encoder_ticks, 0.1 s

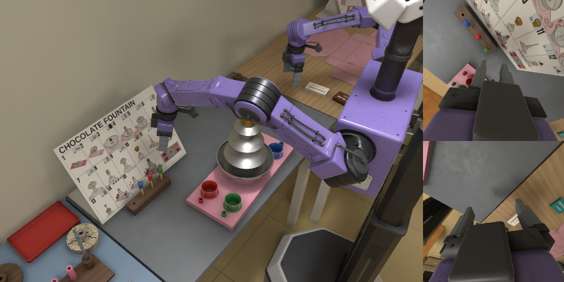R joints 141 76 39 124 -50 -100 32, 410 -320 171, 0 0 -100, 66 -75 0, 94. L joints 131 13 15 73 -14 -68 66, 631 277 189, 11 12 -99, 52 -86 -4, 33. Torso joints 743. Base. Camera 31 993 1116, 36 -61 -71, -87 -50 0
3651,2911,2496,3457,1476,908,2410,94,3542,2197,2223,2874,1893,1274,2798,33,743,0,0,2048

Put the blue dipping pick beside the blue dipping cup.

3650,2910,2496,3456,1476,908,2410,94,3505,2238,2169,2803,1905,1274,2830,33,743,0,0,2048
